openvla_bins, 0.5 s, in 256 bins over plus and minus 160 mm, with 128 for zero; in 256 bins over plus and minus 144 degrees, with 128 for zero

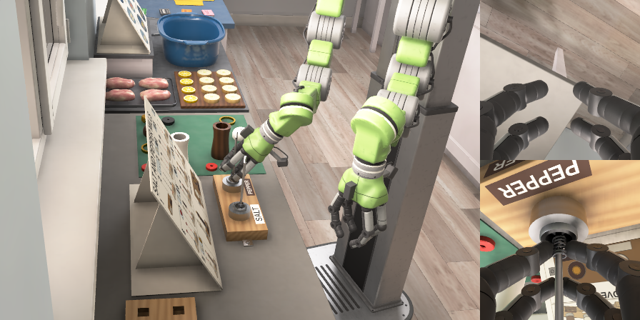R -28 27 1516, -65 58 48, -18 50 -85, 8, tips 19 -12 146, 18 12 147, -18 5 146, -18 -7 146. L 228 148 1169, -7 85 52, 60 45 -66, 21, tips 18 18 147, 18 -18 147, -18 -18 146, -18 18 147. Base. Camera 887, 8 -85 -51

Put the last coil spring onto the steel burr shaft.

128 128 128 128 128 128 111 128 96 135 128 161 134 128 164 136 128 94 135 128 128 128 128 128 128 43 128 128 128 128 128 128 128 128 128 128 128 128 128 128 128
